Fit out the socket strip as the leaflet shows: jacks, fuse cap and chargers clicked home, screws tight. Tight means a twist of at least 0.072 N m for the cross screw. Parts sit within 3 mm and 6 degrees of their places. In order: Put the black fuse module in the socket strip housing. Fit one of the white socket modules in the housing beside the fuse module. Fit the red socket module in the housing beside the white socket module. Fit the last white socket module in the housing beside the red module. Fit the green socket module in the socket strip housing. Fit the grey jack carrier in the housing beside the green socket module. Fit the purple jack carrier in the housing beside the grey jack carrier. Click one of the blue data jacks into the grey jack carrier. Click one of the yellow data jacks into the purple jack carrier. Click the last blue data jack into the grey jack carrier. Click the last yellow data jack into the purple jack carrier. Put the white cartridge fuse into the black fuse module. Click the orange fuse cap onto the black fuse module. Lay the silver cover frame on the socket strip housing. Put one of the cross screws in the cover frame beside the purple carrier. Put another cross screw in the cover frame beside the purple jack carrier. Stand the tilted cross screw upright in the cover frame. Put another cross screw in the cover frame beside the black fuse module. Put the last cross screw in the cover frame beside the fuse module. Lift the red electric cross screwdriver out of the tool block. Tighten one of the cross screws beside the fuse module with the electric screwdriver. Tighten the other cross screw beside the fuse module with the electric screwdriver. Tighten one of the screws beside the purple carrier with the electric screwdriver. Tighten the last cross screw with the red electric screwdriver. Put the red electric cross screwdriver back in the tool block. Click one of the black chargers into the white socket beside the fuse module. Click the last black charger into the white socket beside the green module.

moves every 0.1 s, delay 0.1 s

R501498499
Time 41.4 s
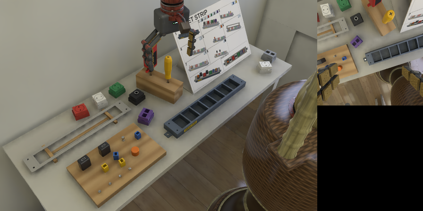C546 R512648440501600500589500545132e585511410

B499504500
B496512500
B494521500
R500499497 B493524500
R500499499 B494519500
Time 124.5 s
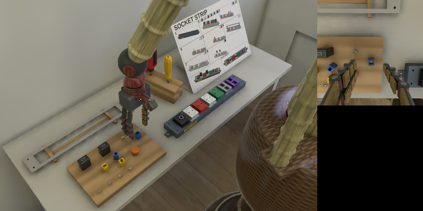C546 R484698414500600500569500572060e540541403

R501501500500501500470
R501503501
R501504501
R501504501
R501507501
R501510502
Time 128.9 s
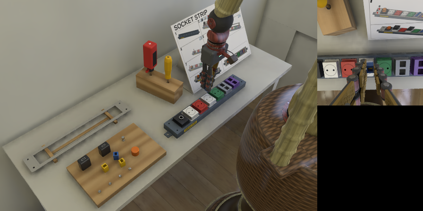C546 R556696470499600499572502569015e581531438

R535505526
R526507518
R515506510
R506502504
hold
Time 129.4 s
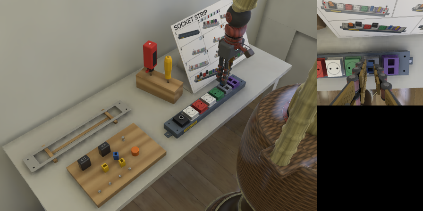C546 R569699480499600500573501568015e587534444

hold
R501499500
R501501500500501499500
R501504500
R500505500
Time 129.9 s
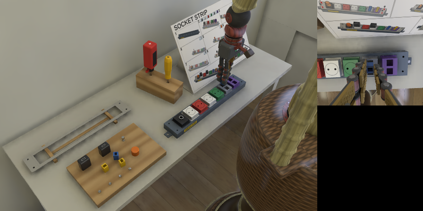C546 R569700480500600500573500568015e586535445

R500504500
R501503500
R501503499
R501504499
R501504500
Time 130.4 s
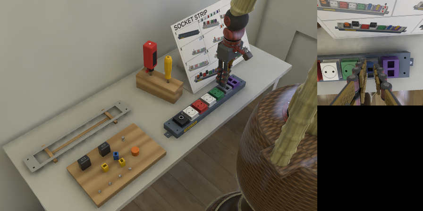C546 R569703480501600500573500568015e585536446

R501504500
R501504500
R501504499
R501505499
R501506499
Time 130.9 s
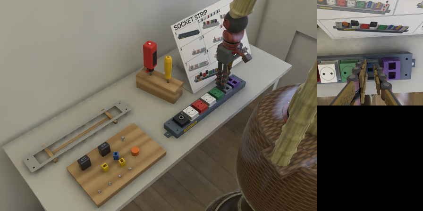C546 R569705480500600500573500568015e584538448

R501507499
R502507499
hold
R502505499
R502503499
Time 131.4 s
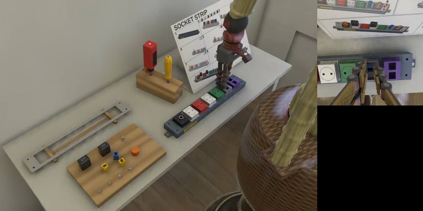C546 R569705480500600500573500568015e584538448

R502500499
R502498499
R501497499
hold
hold
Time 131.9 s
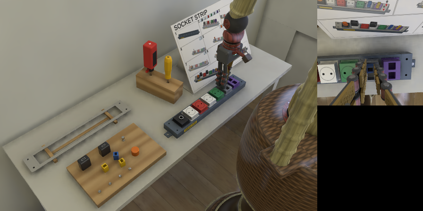C546 R569705480501600500573500568015e584538448

hold
R502498499500500500516
hold
hold
R501499499
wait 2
